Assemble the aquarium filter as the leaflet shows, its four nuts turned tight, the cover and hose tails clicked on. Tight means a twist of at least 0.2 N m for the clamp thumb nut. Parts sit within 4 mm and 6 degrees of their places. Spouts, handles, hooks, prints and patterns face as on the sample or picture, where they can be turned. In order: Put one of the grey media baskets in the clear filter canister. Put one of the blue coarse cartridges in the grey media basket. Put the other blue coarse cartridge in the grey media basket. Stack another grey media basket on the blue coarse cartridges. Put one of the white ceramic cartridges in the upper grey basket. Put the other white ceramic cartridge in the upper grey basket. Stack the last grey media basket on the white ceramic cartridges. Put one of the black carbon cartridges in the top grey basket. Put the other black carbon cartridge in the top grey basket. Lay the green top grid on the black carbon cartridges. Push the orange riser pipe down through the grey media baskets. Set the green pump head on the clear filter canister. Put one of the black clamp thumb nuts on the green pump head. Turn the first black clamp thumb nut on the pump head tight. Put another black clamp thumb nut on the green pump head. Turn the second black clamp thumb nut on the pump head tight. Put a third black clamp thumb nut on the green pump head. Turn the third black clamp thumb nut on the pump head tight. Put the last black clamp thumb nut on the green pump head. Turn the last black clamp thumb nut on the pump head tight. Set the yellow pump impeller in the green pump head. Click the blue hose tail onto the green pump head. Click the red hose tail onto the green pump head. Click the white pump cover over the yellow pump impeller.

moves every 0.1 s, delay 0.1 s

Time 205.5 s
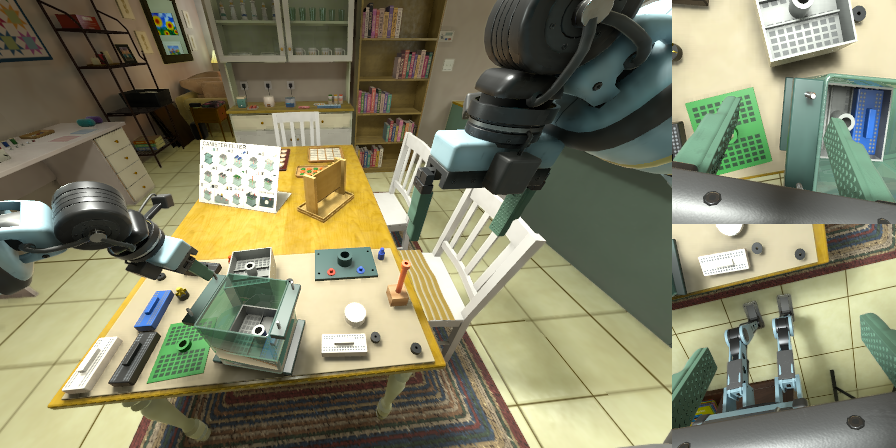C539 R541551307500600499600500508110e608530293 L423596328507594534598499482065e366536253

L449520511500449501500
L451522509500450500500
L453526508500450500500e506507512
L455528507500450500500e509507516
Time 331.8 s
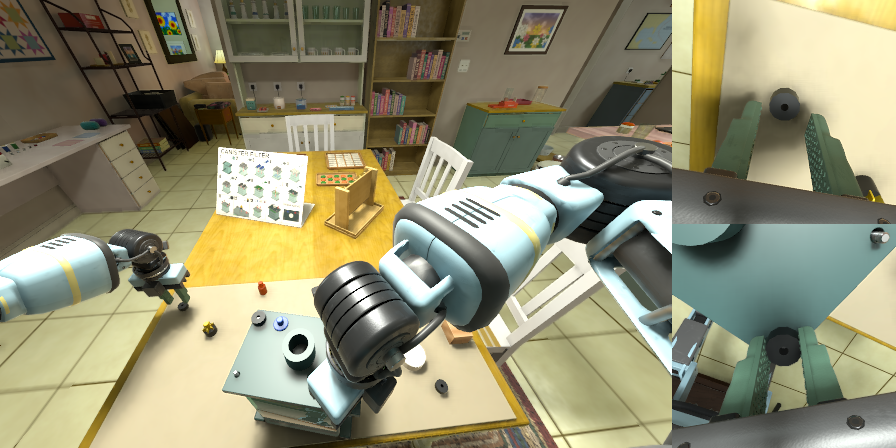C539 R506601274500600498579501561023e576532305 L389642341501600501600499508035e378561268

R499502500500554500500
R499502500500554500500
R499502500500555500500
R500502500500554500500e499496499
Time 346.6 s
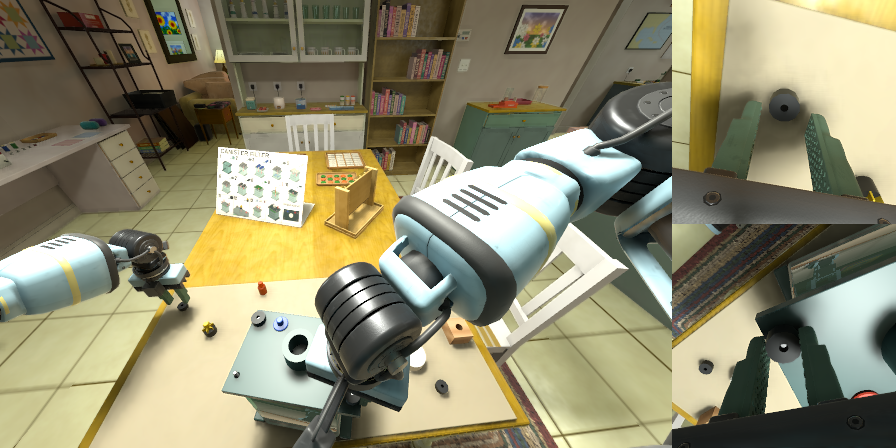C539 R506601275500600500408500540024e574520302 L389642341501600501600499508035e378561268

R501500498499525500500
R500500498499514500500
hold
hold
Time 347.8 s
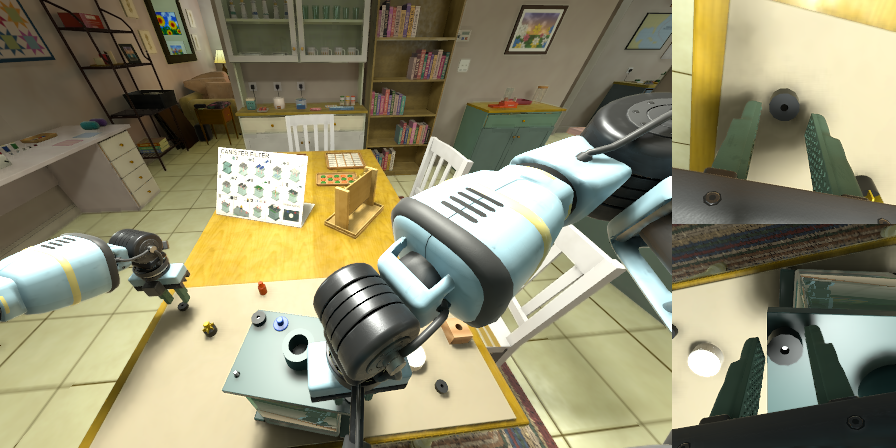C539 R506601274501600499402500479032e574522303 L389642342501600501600499508035e378561268

R500500500500445500500
R500500500500446500500e503505502
R500500500500446500500
R500500500500445500500e502503501
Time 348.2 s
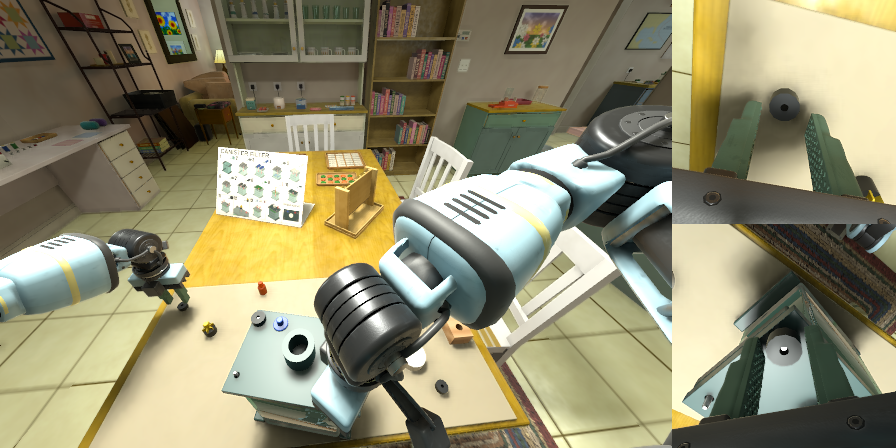C539 R507601274501600499449500414032e575524303 L389642341501600501600499508035e377561268

R500500500500446500500
R500500500500446500500
R500500500499446500500
R500500500499445500500e502504501
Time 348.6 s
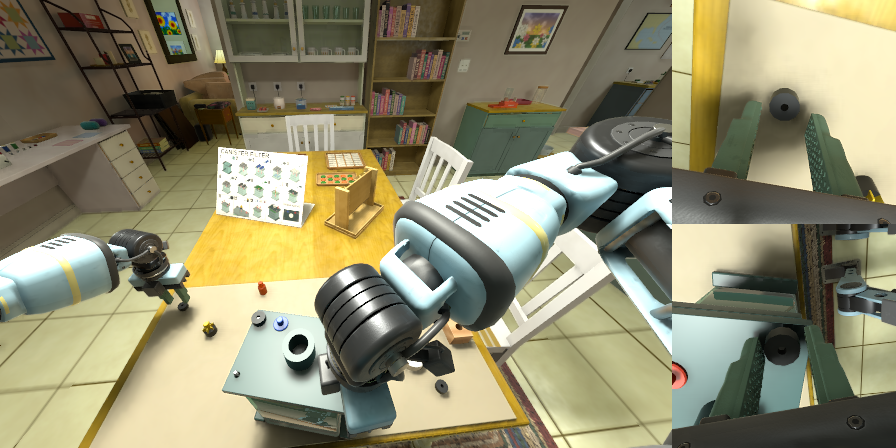C539 R507601274500600499528499404032e575527304 L389642341501600501600499508035e378561268

R500500500500446500500
R500500500500445500500
R500500500500445500500e501504501
R500500500500446500500
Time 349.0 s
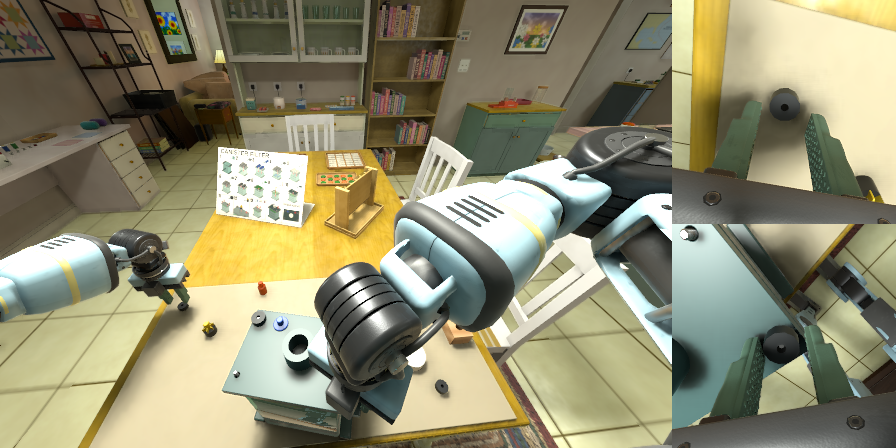C539 R507601274501600499589499455032e576529304 L389642341501600501600499508035e378561268

R500500500500446500500
R500500500500446500500e502504501
R500500500500449500500
R500500500500454500500
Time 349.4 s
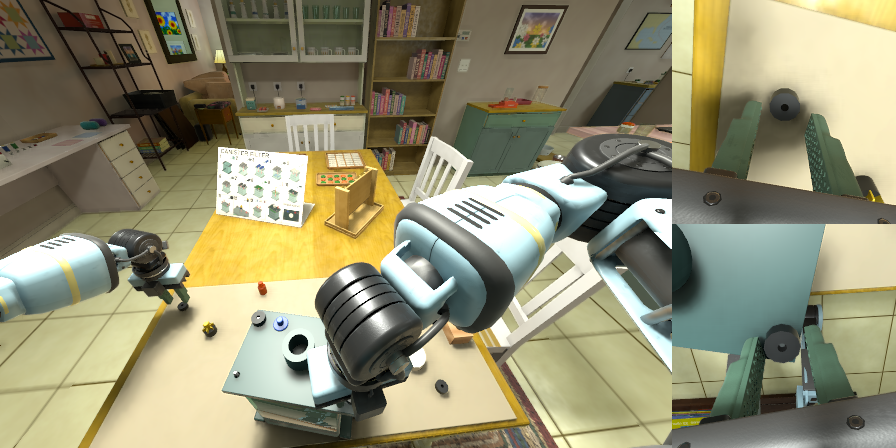C539 R507601274500600499594500534032e576531305 L389642341501600501600499508035e377561268

R500500500500464500500
R500500500500476500495e500499500
R500500500500495500500
R500500500500512500500
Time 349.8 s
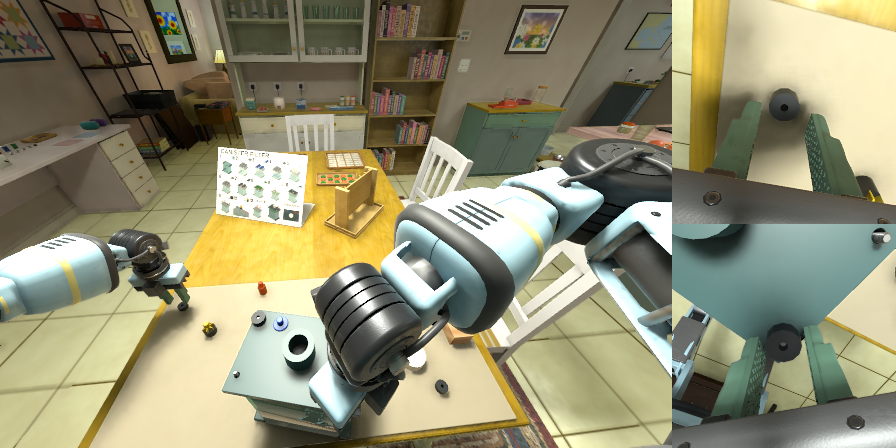C539 R507601274500600499570500571031e576532305 L389642341501600501600499508035e378561268

R500500500500527500495
R500500500500538500500
R500500501500544500495e500495499
R500500501500548500500
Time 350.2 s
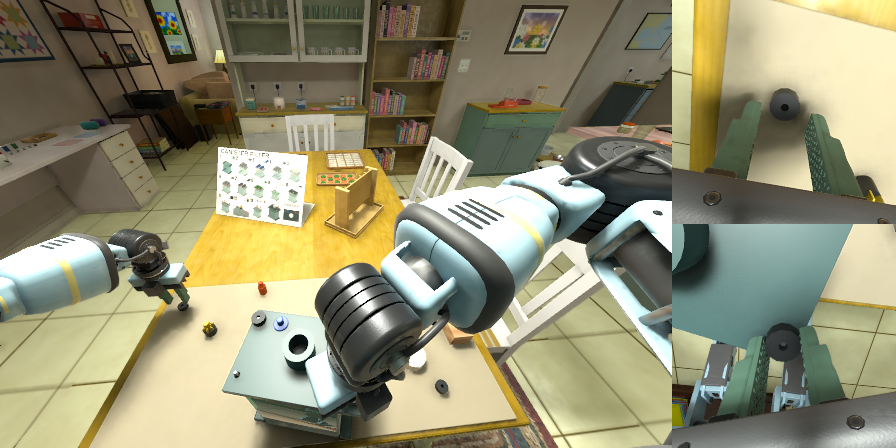C539 R506601274500600499594500535025e576532305 L389642341501600501600499508035e378561268

R501500501500550500495
R501500501500550500500e500495499
R501500501500549500500
R501500501500549500500
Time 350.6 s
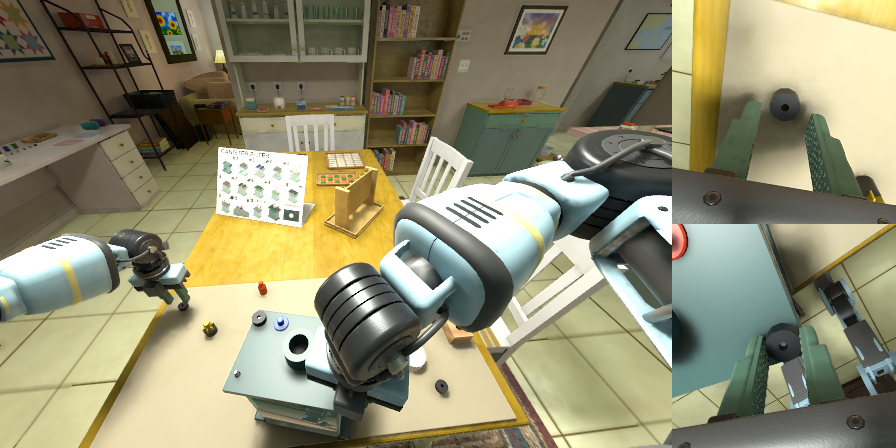C539 R506601274500600499593500462025e576530305 L390642341501600501600499508035e378561268

R502500501500549500500e499494498
R502500500500549499500
R502500500500550499500
R503500500500550499500
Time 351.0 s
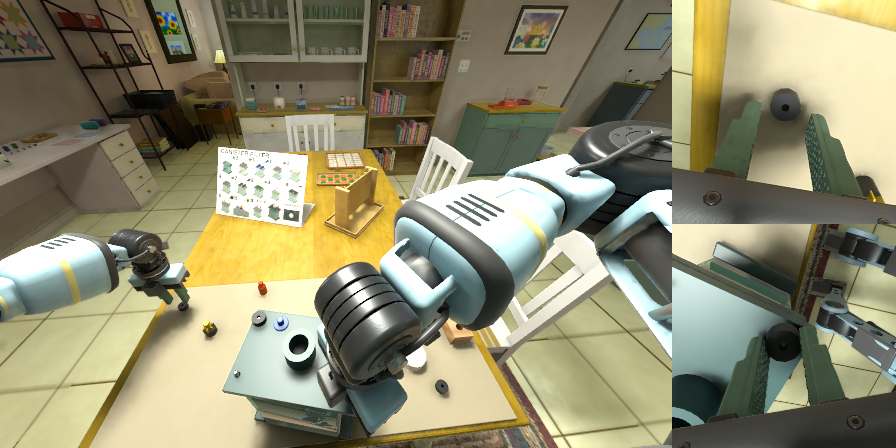C539 R506601274500600499543499410025e576528304 L390642341501600501600499508035e378561268

R503500500500549499500e498493498
R503500499500549499500
R503500499500549499500
R503500498499549499500e498493498
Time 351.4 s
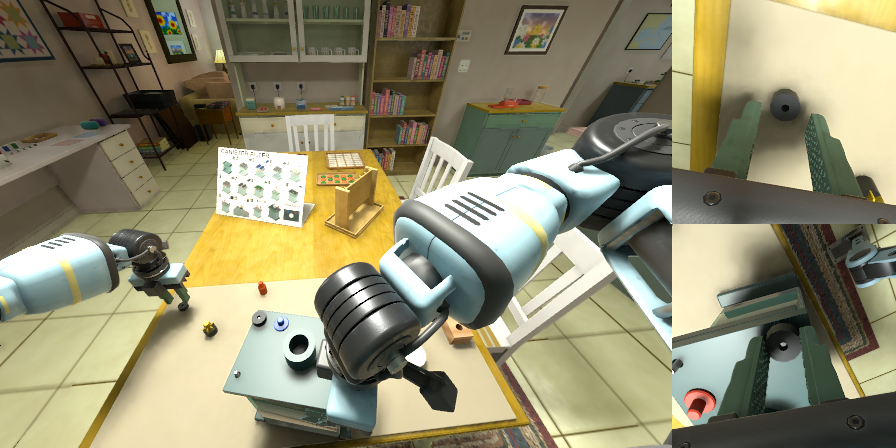C539 R506601275500600499480499402025e575526304 L390642342501600501600499508035e378561268

R502500498499547500500
R501500499500543500500
R500500500500533500504
R499500501500524500500
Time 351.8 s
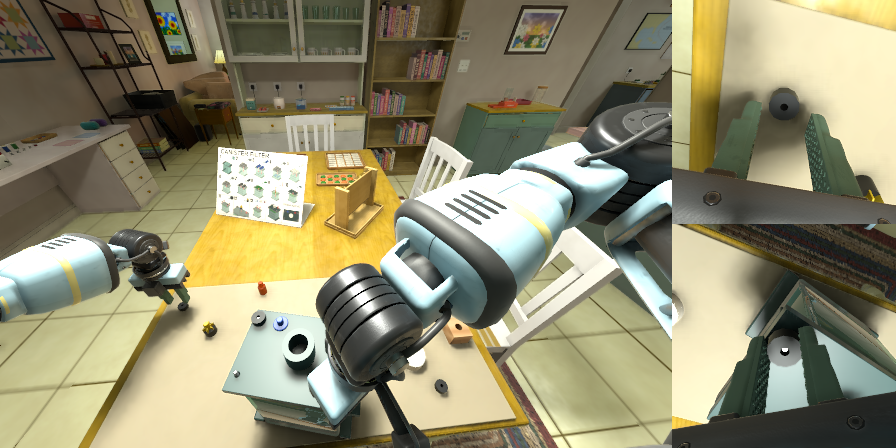C539 R507601274500600499423500437024e575524303 L389642342501600501600499508035e378561268

R500500501500513500500
R500500501500505500500
hold
R500500501500501500504
hold
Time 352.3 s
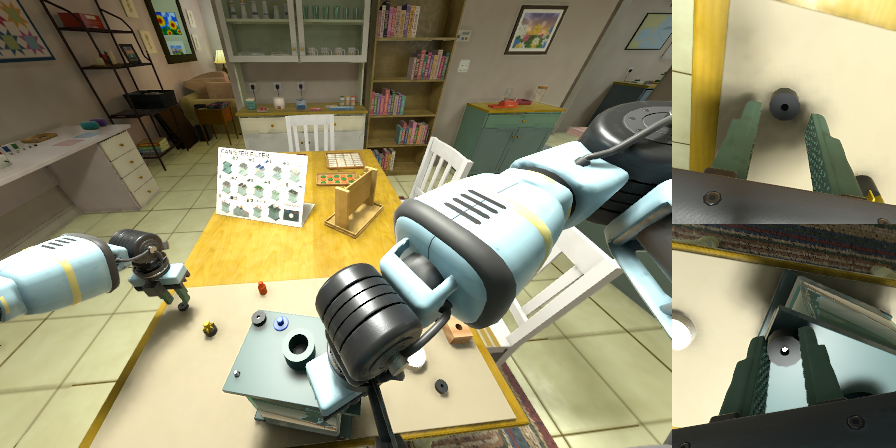C539 R507601274500600499411500454023e575524303 L389642342501600501600499508035e378561268

hold
R500500501500506500500
R500500501500512500500
R500500501500518500500e498494498
R500500501500521500500
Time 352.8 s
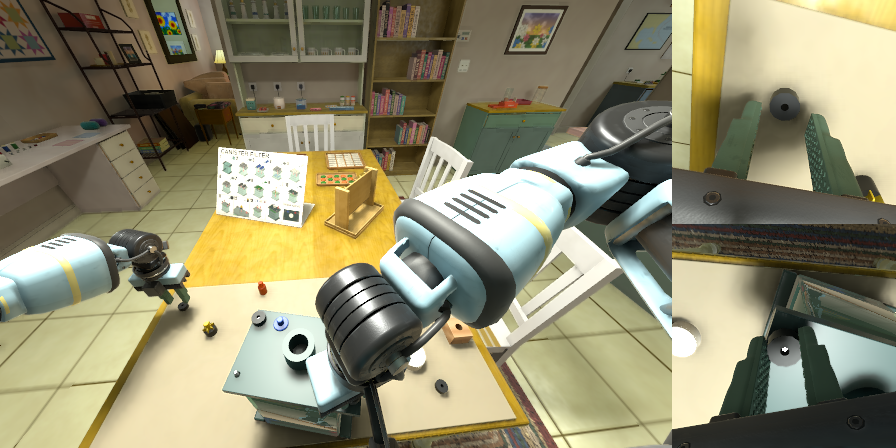C539 R507601274500600499407500464023e575523303 L389642342501600501600499508035e378561268

R500500501500520500500
R500500501500515500500
R501500500500509500504
R501500500
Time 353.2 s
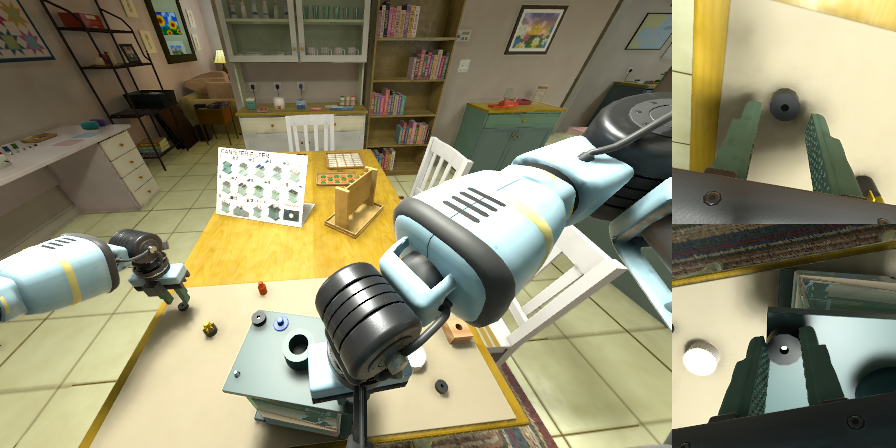C539 R506601274500600499401500486024e574522303 L389642341501600501600499508035e378561268

hold
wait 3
R501500500500501499510 L501509500
L501517500499499500500
L501519500
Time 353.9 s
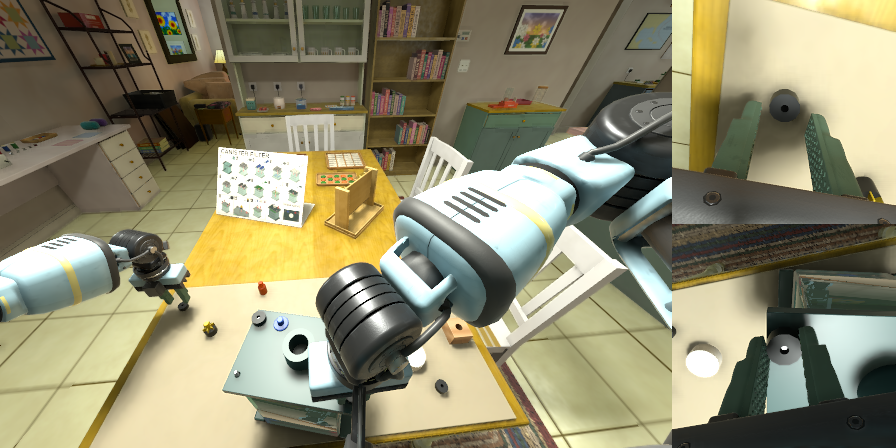C539 R507601274500600499401500488030e574522303 L390644342501600502600499508035e378562269

L500515501
L500509500
L500503500
hold
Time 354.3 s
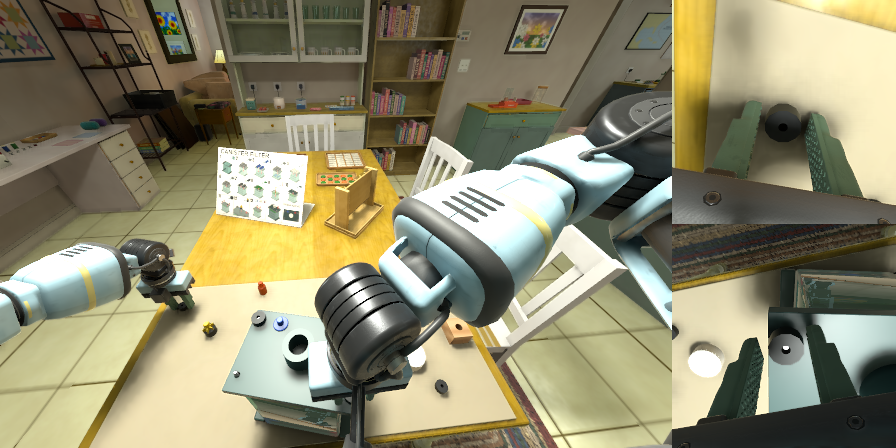C539 R507601274501600499401500489034e574522302 L390650342501600500600499509035e380565270

L500500500500500500465
hold
hold
hold
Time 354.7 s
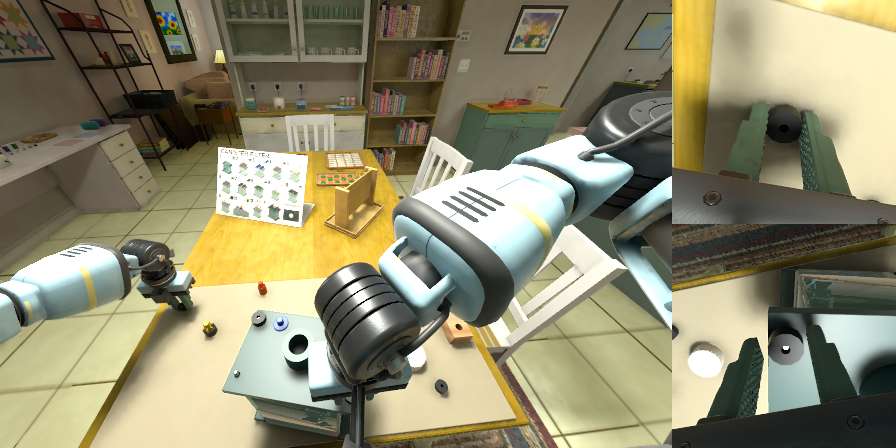C539 R507601274501600499401501489034e574522303 L390650342501600501600499509025e381565270

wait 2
R500491500 L501489499
R502483501500499500500 L503476497
R514482510500495500500 L511463491500497500500
R528489519500490500500 L522457483500493500500
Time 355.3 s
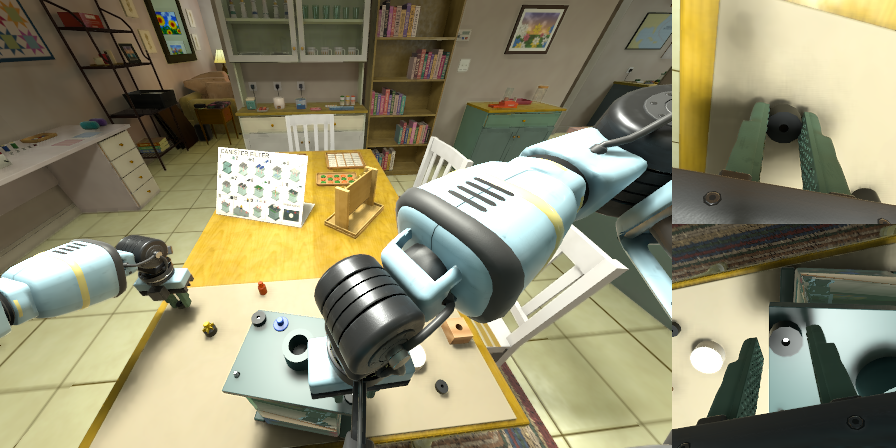C539 R507598274501600499401500488034e576520302 L390645341501600501600499509024e378562269

R541502525500478500500 L531455476500488500500
R548517526500466500503e557521486 L537458470500483500500
R551528523500460500500e557525481 L540461467499481500500e488480486
R550533518501458500500e552526478 L542464466499480500500e492482490
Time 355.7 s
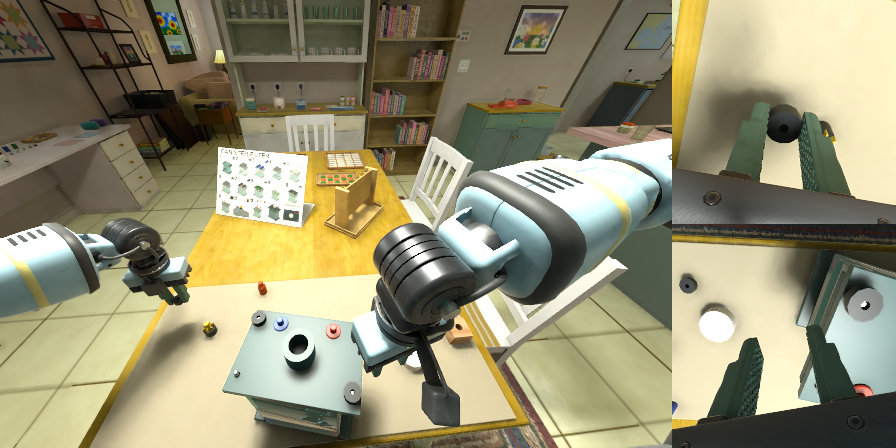C539 R520597283500600499406500465034e597524297 L400629333500600501597499522024e371553261

R548537513501458500500e547527476 L543467465499480500500e495485493
R546541508500458500500e541527474 L544470463499480499500e498488497
R542544504500457500500e533523475 L544471464499480499500
R539548501501458500500 L545472463499479500500
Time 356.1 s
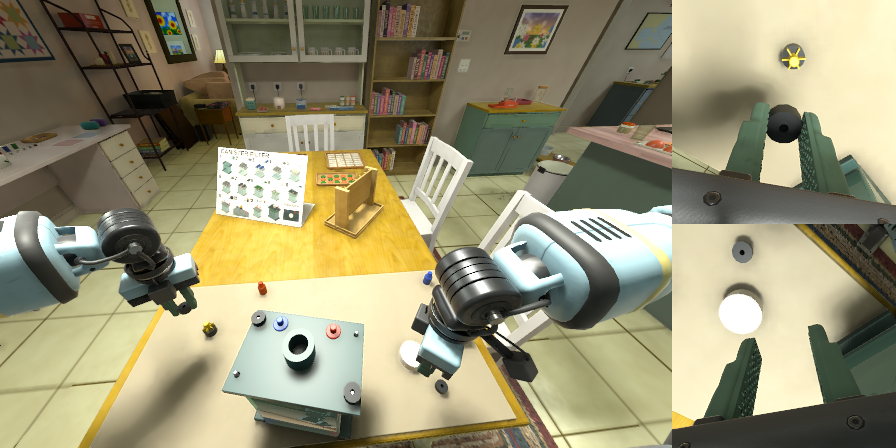C539 R544614290500600499451499413037e618536286 L421612315500600501585499553024e368546258

R532551499501464500500 L547474462499479500500
R524549498500472499500e512529488 L548475462500480499500
R514540499500483499500 L548478462499481499500
R506529499 L547480463499483499500e521485524
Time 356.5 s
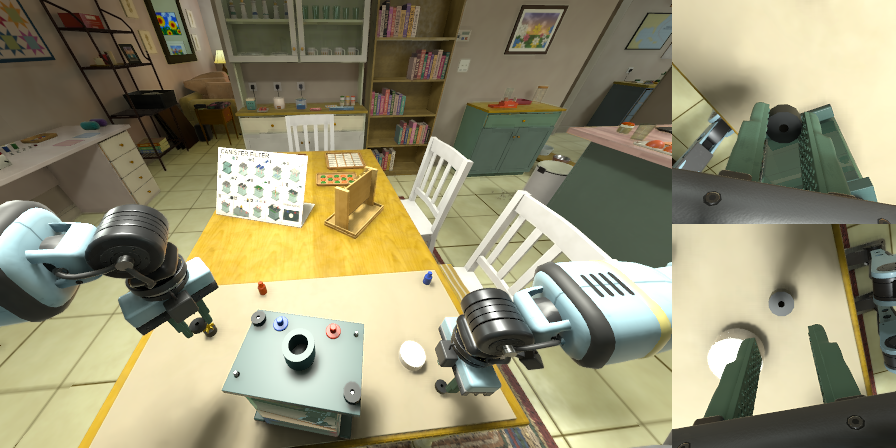C539 R558636289500600499503499400037e627547278 L440600299500600501565499576024e371542262

R501515500 L541485467499488500500e522485524
R500504500500500500500 L534492473499493500500e522490522
L525500480
L516506487
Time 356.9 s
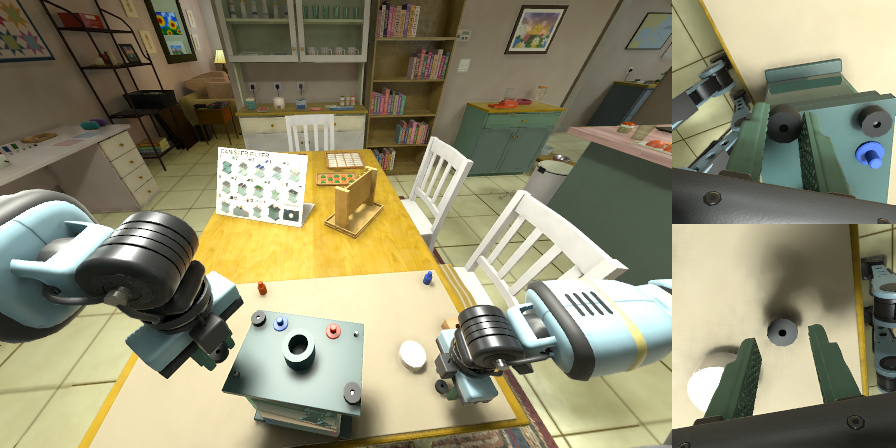C539 R560644289500600499509499400037e626552278 L457594284500600500550500587024e380536272

L507506494
L502503499500500499500
hold
hold
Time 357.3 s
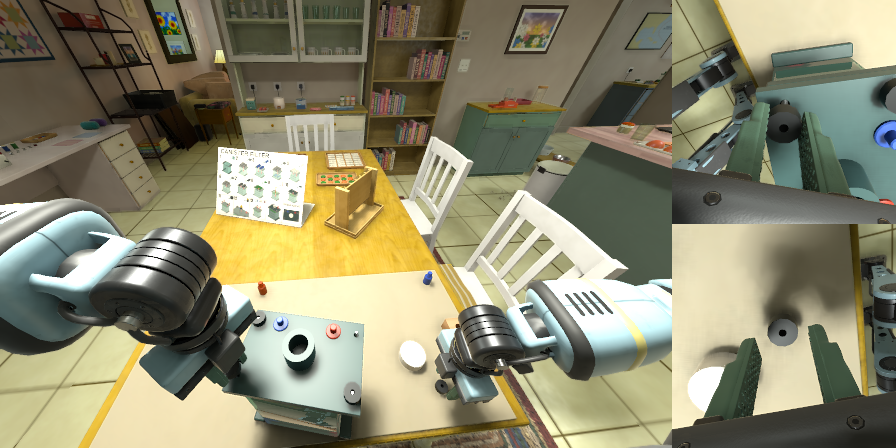C539 R560644289500600499509499400037e626552278 L461596281500600499549500587024e384537275

L500504500
L500509500
L500512500
L500510501
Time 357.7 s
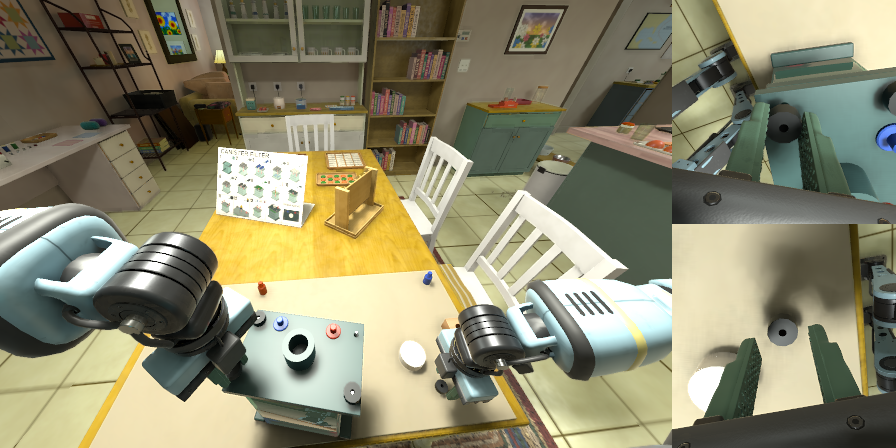C539 R560644289500600499509499400037e626551278 L461598281500600499549500587024e384538275

L500505500
L500502500
hold
hold
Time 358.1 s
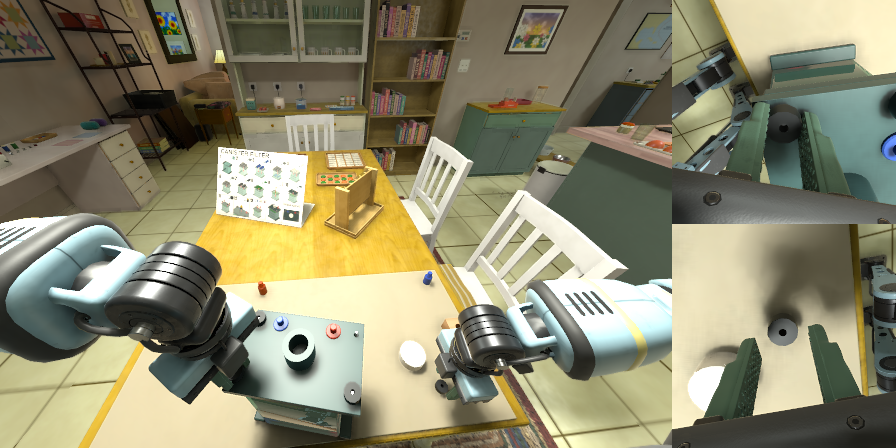C539 R560644289500600499509499400037e626551278 L461600281500600499549500587024e384540275

L500501500500509500504
L500501500500519500500
L500501500500531500500e500499500
L500501500500541500500
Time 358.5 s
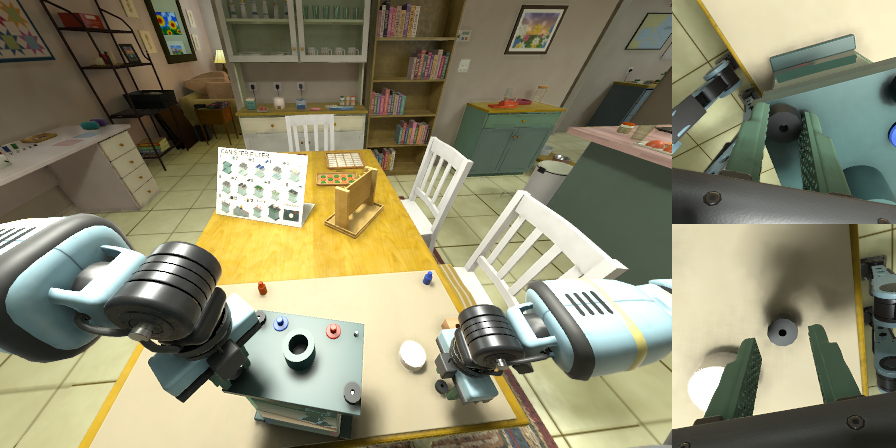C539 R560644289500600499509499400037e626551278 L461600281500600500565500576024e384540275

L500501500500549501500
L500501500500552501500
L500501500500554500500e501500500
L500501500500555500500
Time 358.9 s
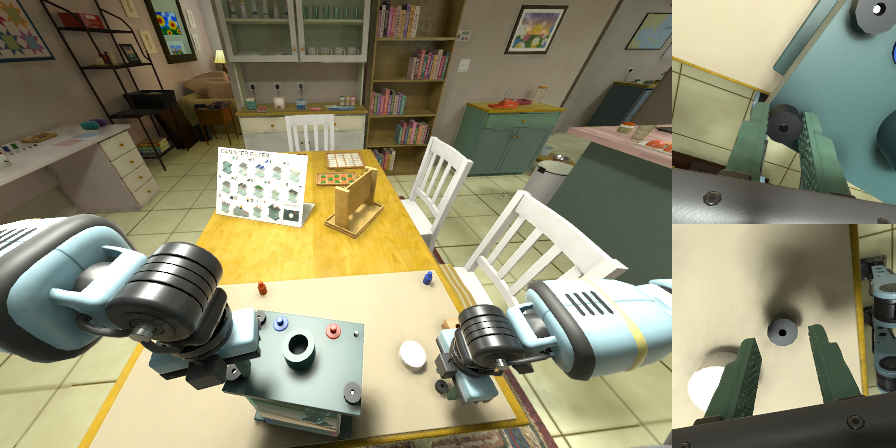C539 R560643289500600499509499400037e626551278 L461600281500600500599500514024e384540276

L500501500500554500500
L500501500500553500500
L500501500500554500500e501500500
L500501500500554500500
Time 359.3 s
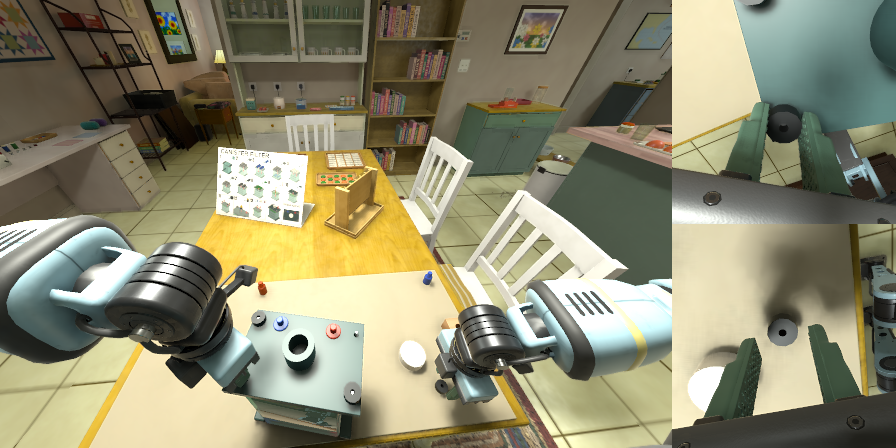C539 R560644289500600499509499400037e626552278 L462600281501600500578500437024e384541276

L500501500500553500500
L500501500500553500500
L500501500500553500500e500500500
L500500500500553500500
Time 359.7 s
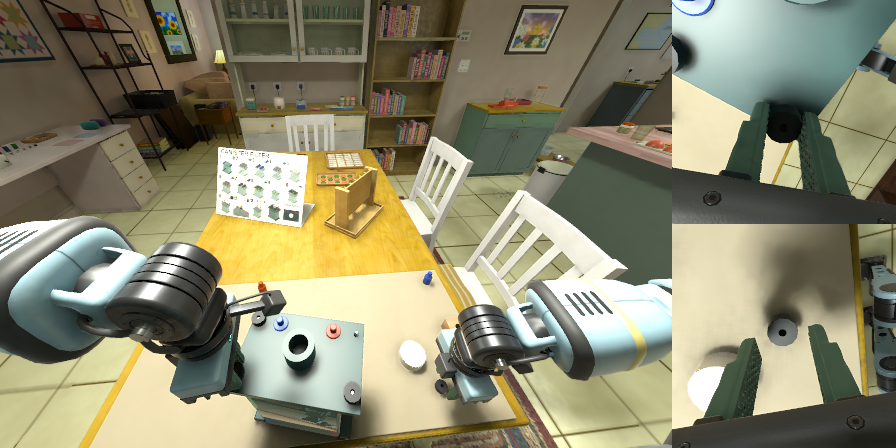C539 R560644289500600499509499400037e626552278 L462600281501600500509500400024e384542276

L500500500500554501500
L500500500500554500500
L500500500500553500500e500500500
L500500500500553500500
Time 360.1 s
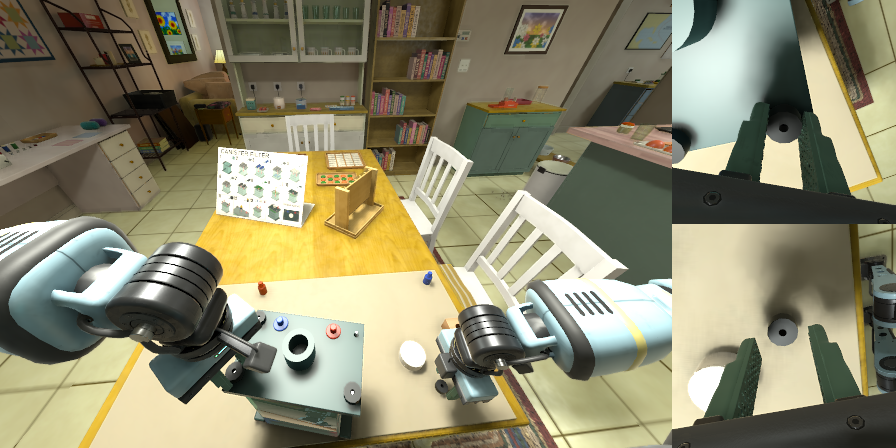C539 R560644289500600499509499400037e626551278 L462600281501600499434500425024e384543276

L500500500500553500500
L500500500500554500500e500501500
L500500500500554500500
R500500500 L500500500500553500500
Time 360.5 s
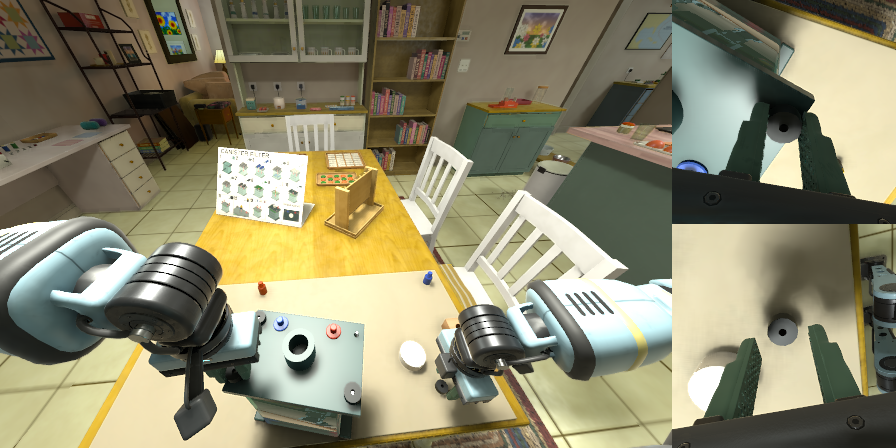C539 R560643289500600499509499400037e627551278 L462600281500600499400500495024e384543276

L500500500500553500500e500500500
L500500500500553500500
L500500500500550500500
L500500500500546500500
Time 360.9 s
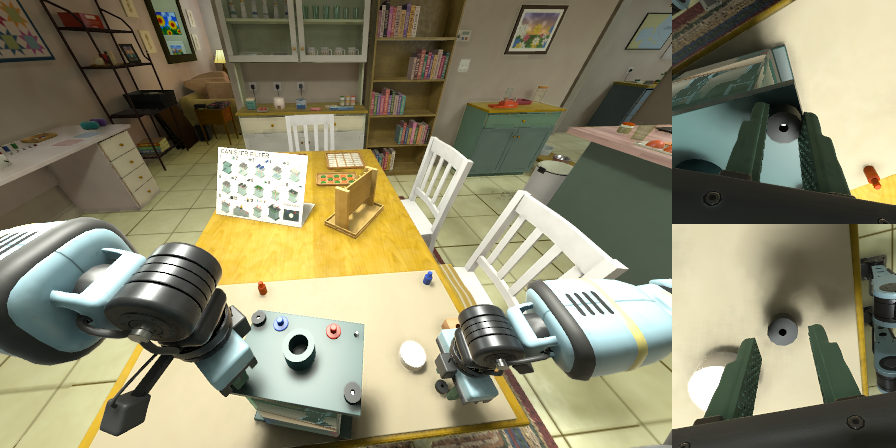C539 R560643289500600499509499400037e626551278 L461600281500600499426501568024e384543276

L500500500500536500500e500498500
L500500500500525500500
L500500500500513500500
hold
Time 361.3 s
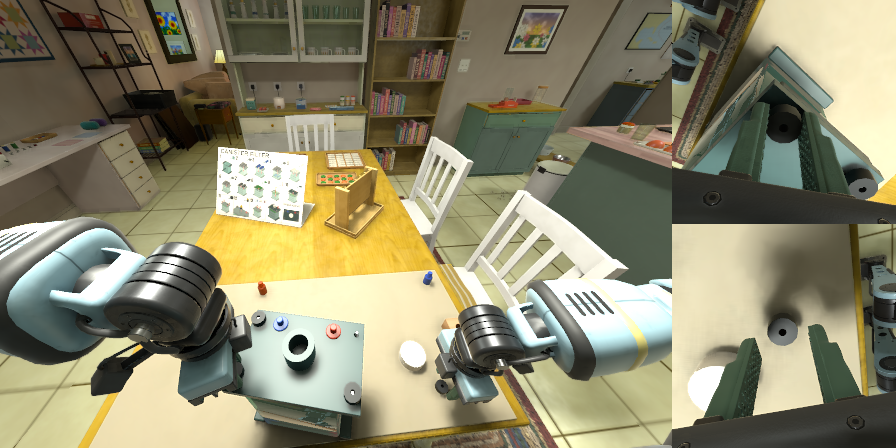C539 R560643289500600499509499400037e626551278 L461600281500600499466501594024e383543275

hold
L500500500500491500510
L500500500500481500509
L500500500500469500500
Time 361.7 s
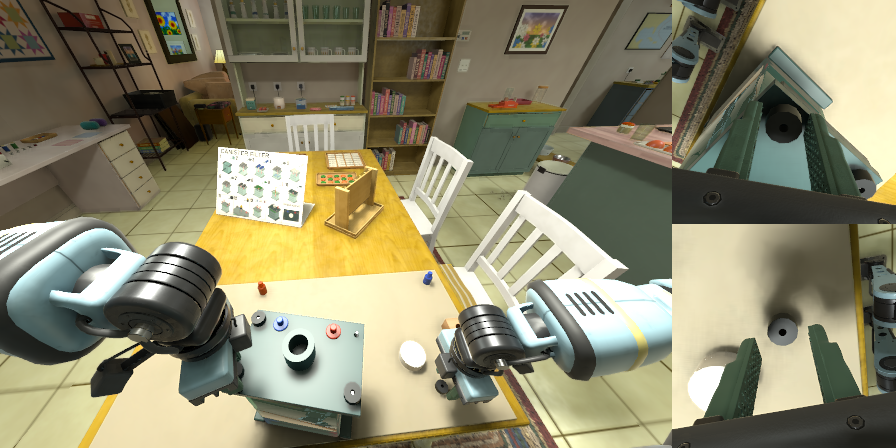C539 R560643289500600499509499400037e626551278 L461600281500600499458501591034e383543275

L500500500500459500500e500498500
L500500500500451500500
L500500500500447500500
L500500500500446500500e500497500
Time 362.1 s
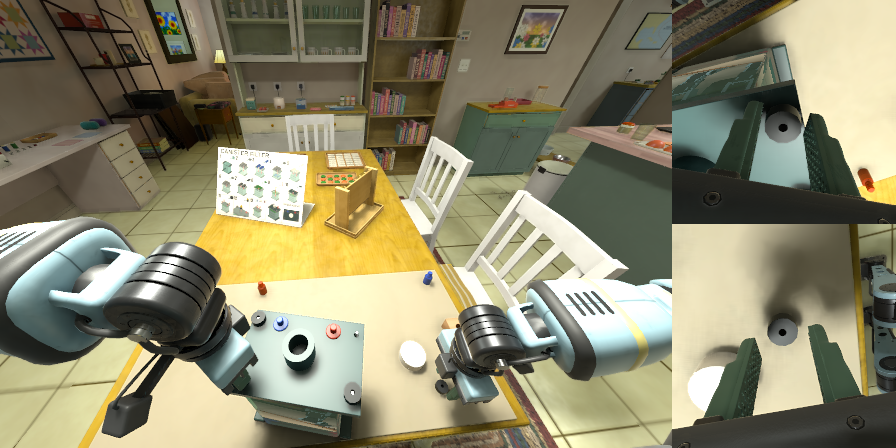C539 R560643289500600499509499400037e626551278 L461600281500600499412501548033e383543275

L500500500500446500500
L500499500500446500500
L500499500500447500500e501498500
L500500500500446500500
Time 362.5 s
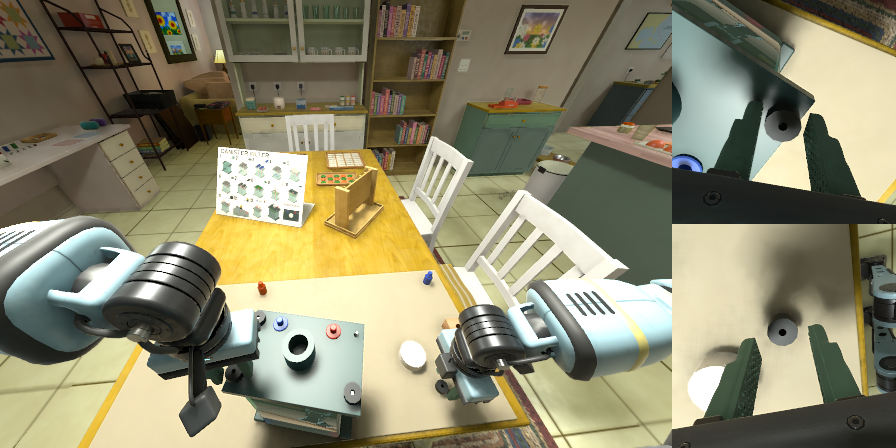C539 R560643289500600499509499400037e627551278 L461600281500600499405500469033e383542275

L500500500500446500500
L500500500500446500500e500498500
L500499500500446500500
L500500500500446500500
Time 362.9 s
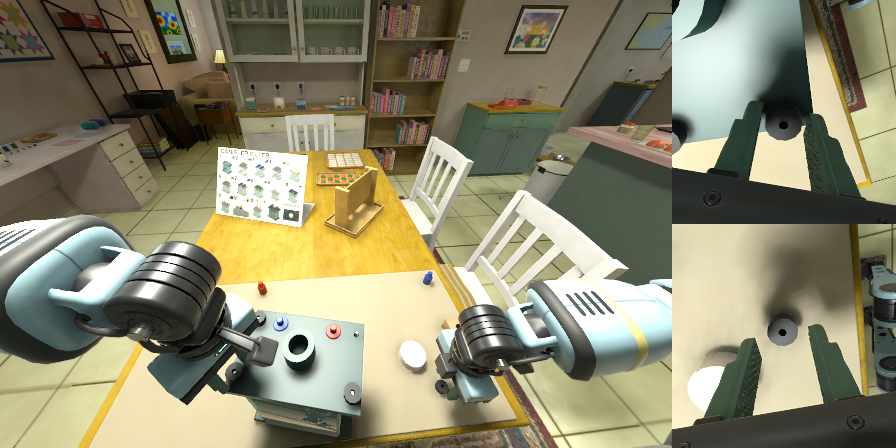C539 R560643289500600499509499400037e627551278 L461600281500600499457500410033e384542275

L500500500500446500500e501497500
L500500500500446500500
L500500500501445500500
L500500500501445500500e501498500
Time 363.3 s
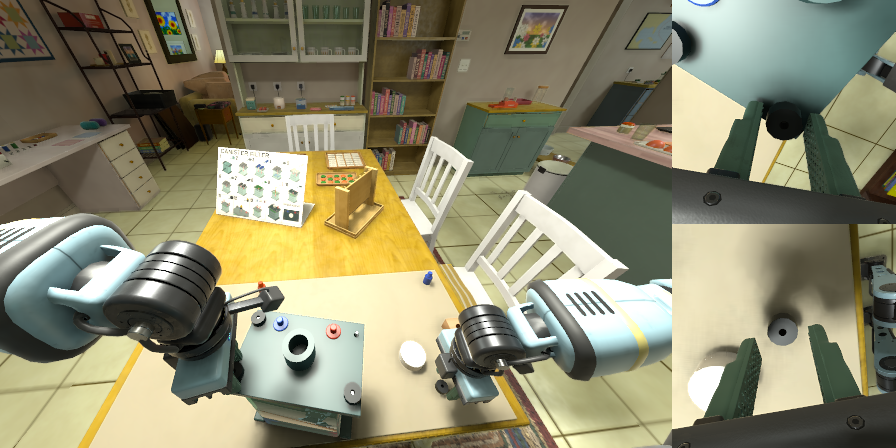C539 R560643289500600499509499400037e626551278 L461600281500600499536499407033e384541275

L500500500500446500500
L500500500500447500500
L500500500500445500500e500497500
L500500500500445500500
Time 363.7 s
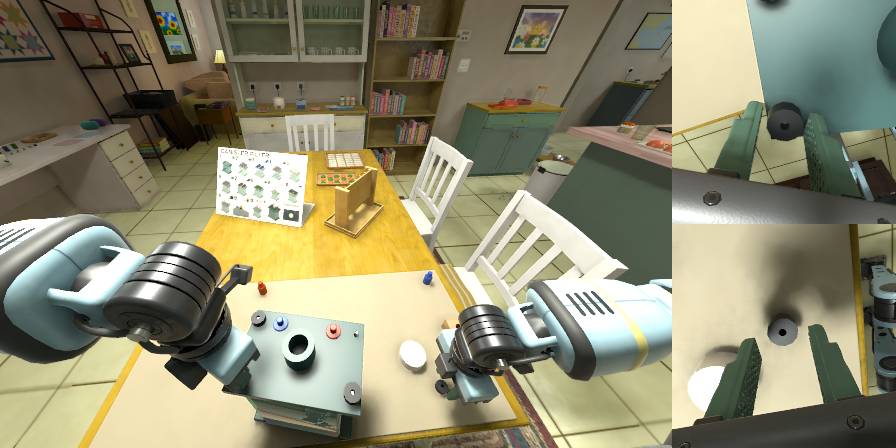C539 R560643289500600499509499400037e626551278 L461600281500600500593500462033e384541275

L500500500500446500500
L500500500500447500500e501498500
L500500500500447500500
L500500500500450500500e501497500
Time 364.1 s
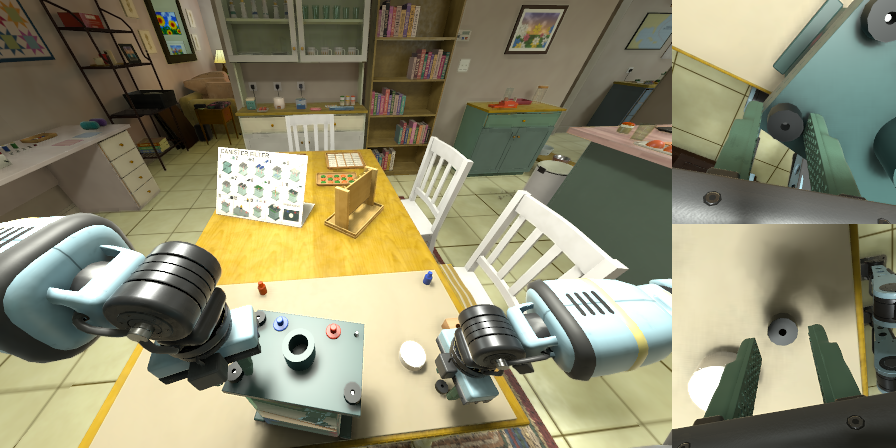C539 R560643289500600499509499400037e627551278 L461600281500600500591500542033e384540275

L500500500500454500500
L500499500500464500500
L500500500500476500495
L500500500500496500500
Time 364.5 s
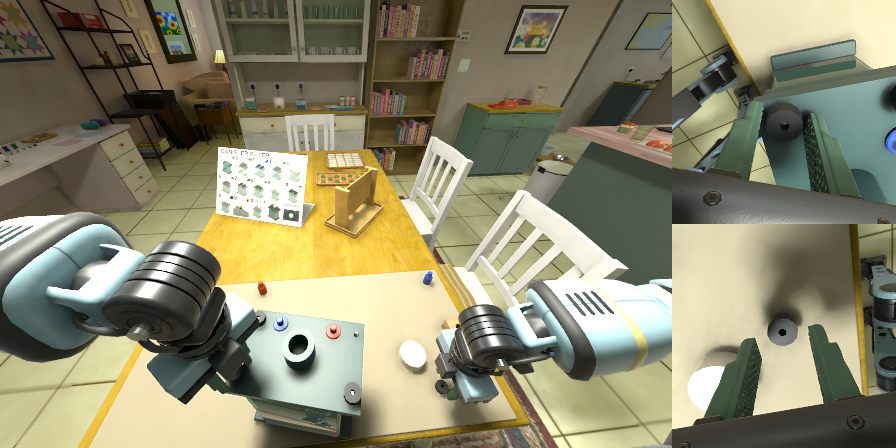C539 R560643289500600499509499400037e626551278 L461600281500600499551500586032e384539275

L500500500500515500495e500498500
L500500500500531500500
L500500500500541500495
L500500500500548500500e500501500
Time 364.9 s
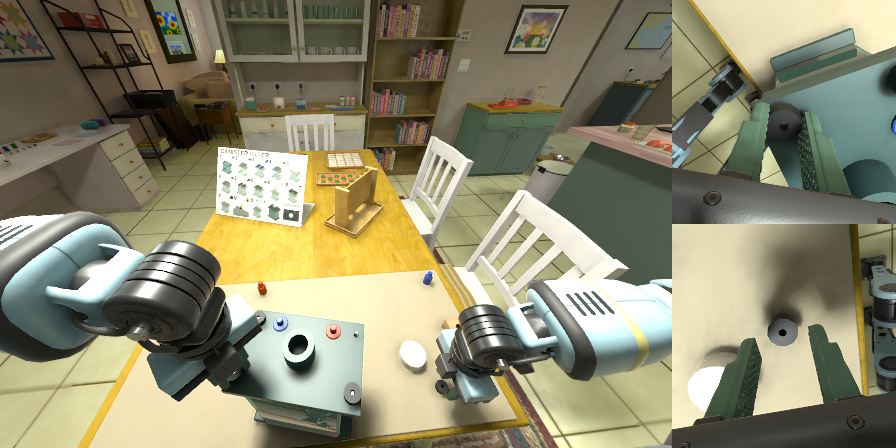C539 R560643289500600499509499400037e626551278 L461600281500600500573500568024e384539275

L500500499500552500495
L500500499500555500500
L500500499500555500500e500501500
L499500499500554500500
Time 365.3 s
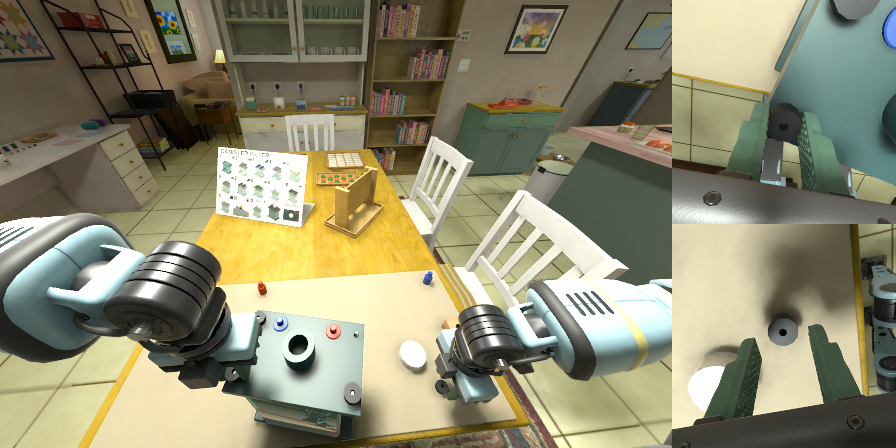C539 R560643289500600499509499400037e626551278 L461600281500600500600500497023e384540275

L499500499500554500500
L499500499500555500500e499501499
L499500499500554500500
L499500499500554500500
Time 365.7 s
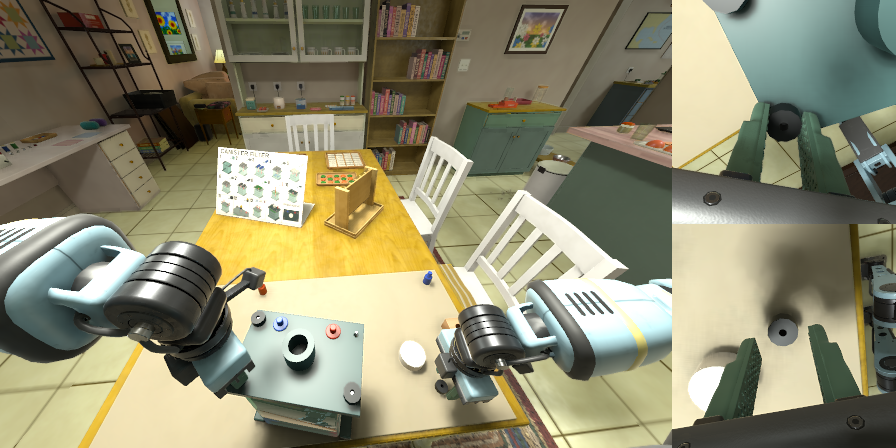C539 R560644289500600499509499400037e626552278 L461600281500600500566499425023e383541275

L499500500500554500500e500501500
L499500500500554500500
L499500500500554500500
L499500500500554500500e499500499
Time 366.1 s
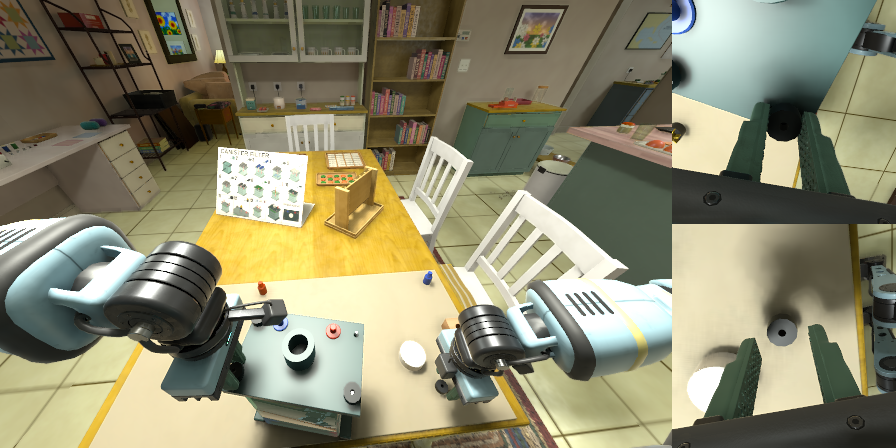C539 R560643289500600499509499400037e626551278 L461600281501600499491500400023e384541276

L499500500500554500500
L499500500500555500500
L499500500500554500500
L499500500500554500500e500499500
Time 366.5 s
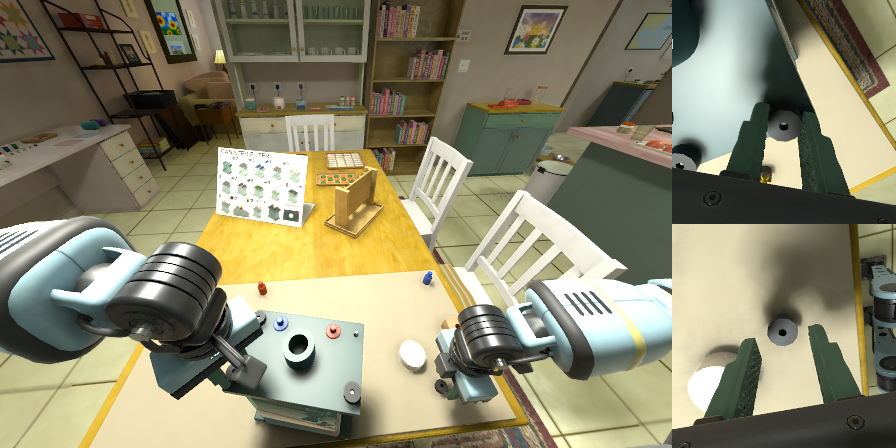C539 R560644289500600499509499400037e626552278 L461600281501600499421500438023e383543276

L499500500500554500500
L499500501500554500500
L499500501500554500500
L499500501500554500500e501499500
